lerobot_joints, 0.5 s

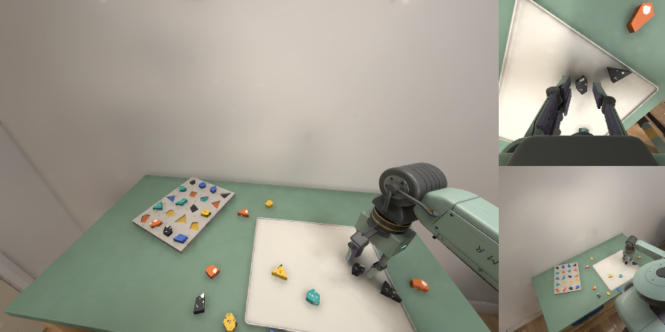R joints 102 102 -75 122 -72 96 -97, 528 -243 47, 0 0 -100, -87 -50 0, 38. Torso joints 581. Base. Camera 245 10 491, 84 10 -54, 11 -99 0
{"j1.pos": 102.0, "j2.pos": 101.9, "j3.pos": -74.8, "j4.pos": 122.1, "j5.pos": -71.8, "j6.pos": 96.2, "j7.pos": -97.2, "grip.pos": 32, "t1.pos": 581.0, "forward.pos": 0.0, "left.pos": 0.0, "turn_left.pos": 0.0}

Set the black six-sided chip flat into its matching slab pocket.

{"j1.pos": 102.2, "j2.pos": 101.2, "j3.pos": -75.8, "j4.pos": 123.4, "j5.pos": -72.8, "j6.pos": 95.4, "j7.pos": -96.4, "grip.pos": 32, "t1.pos": 581.0, "forward.pos": -0.1, "left.pos": -0.1, "turn_left.pos": 0.0}
